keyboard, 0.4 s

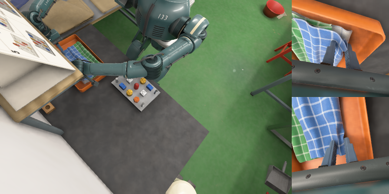R -359 770 528, 31 94 -18, -71 10 -69, 19. L -227 768 392, -18 93 31, -70 9 -70, 22. Base. Camera 800, 15 92 36, 99 -16 0

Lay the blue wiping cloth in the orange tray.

R> a2 s3 k1 j1 z17 L> a2 s2 k1 j1 z14
